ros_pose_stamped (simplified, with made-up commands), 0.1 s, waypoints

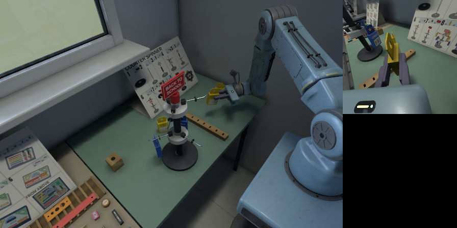R 520 -179 142, 63 77 -7, 77 -63 8, 18. Base. Camera 126 475 738, 54 -49 -69, -73 -68 -8
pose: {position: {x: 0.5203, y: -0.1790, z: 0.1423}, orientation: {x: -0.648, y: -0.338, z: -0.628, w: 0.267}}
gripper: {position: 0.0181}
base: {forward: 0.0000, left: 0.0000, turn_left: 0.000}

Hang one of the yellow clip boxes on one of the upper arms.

pose: {position: {x: 0.4965, y: -0.1201, z: 0.1878}, orientation: {x: -0.526, y: -0.530, z: -0.527, w: 0.405}}
gripper: {position: 0.0003}
base: {forward: 0.0000, left: -0.0005, turn_left: 0.000}
